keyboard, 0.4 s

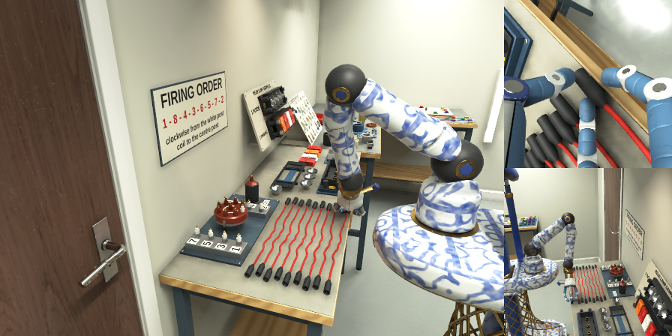R 348 602 1083, 22 74 63, -24 67 -70, 30, tips 0 -23 146, 20 12 147, -20 11 146. Base. Camera 623, -1 37 93, 100 3 0

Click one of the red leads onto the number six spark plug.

> f2 x1
